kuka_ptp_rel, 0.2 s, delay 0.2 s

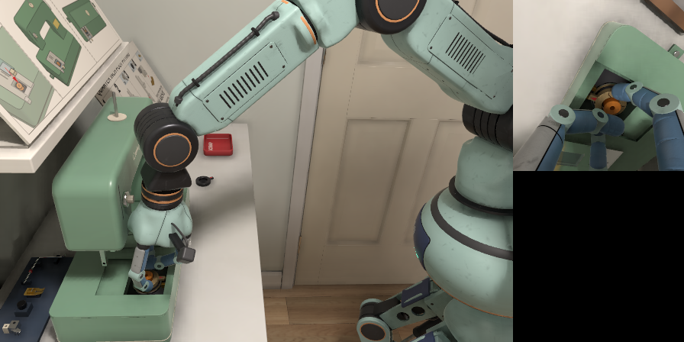R joints -36 45 75 -9 47 21, 501 367 78, 11 4 -99, 93 34 12, 31, tips 0 19 121, 22 12 148, -22 12 148. Torso joints 260. Base. Camera 226 794 576, 22 -83 -52, -96 -29 5

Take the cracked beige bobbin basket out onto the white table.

PTP_REL {A1 -0.04, A2 -0.47, A3 -0.08, A4 0.07, A5 0.55, A6 -0.07}
GRIP(15.2)
